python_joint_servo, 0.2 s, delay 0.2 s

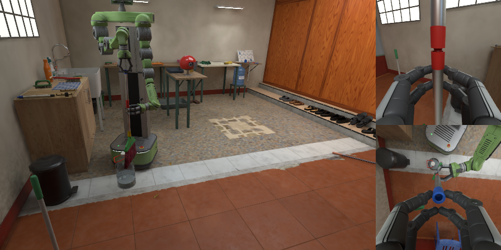R joints -41 41 55 14 55 -142 -24, 513 181 1098, 0 0 -100, -51 86 0, 18, tips 18 -16 147, 18 18 147, -18 7 143, -18 -7 143. L joints 31 10 -3 37 129 -96 -17, 497 162 785, 70 -71 0, -71 -70 0, 13, tips 18 13 146, 18 -16 145, -18 -15 146, -18 14 146. Torso joints 770. Base. Camera 2040 807 1347, -92 -9 -39, -11 99 2
right.servo_j([-0.720, 0.711, 0.968, 0.237, 0.964, -2.476, -0.421])
right.gripper.move(0.018)
right.move_thumb(0.018, -0.016, 0.147)
right.move_index(0.018, 0.018, 0.147)
right.move_middle(-0.018, 0.007, 0.143)
right.move_ring(-0.018, -0.007, 0.143)
left.servo_j([0.534, 0.181, -0.053, 0.652, 2.258, -1.677, -0.297])
left.gripper.move(0.013)
left.move_thumb(0.018, 0.013, 0.146)
left.move_index(0.018, -0.016, 0.145)
left.move_middle(-0.018, -0.015, 0.146)
left.move_ring(-0.018, 0.014, 0.146)
torso.move(0.770)
base.move(0.000, 0.000, 0.000)

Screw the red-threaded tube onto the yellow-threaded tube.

right.servo_j([-0.697, 0.653, 1.046, 0.225, 0.984, -2.497, 0.522])
right.gripper.move(0.003)
right.move_thumb(0.018, -0.008, 0.144)
right.move_index(0.018, 0.005, 0.142)
right.move_middle(-0.018, 0.005, 0.142)
right.move_ring(-0.018, -0.006, 0.143)
left.servo_j([0.534, 0.180, -0.052, 0.654, 2.259, -1.677, -0.298])
left.gripper.move(0.000)
left.move_thumb(0.018, -0.011, 0.134)
left.move_index(0.018, 0.019, 0.124)
left.move_middle(-0.018, 0.021, 0.125)
left.move_ring(-0.018, -0.020, 0.126)
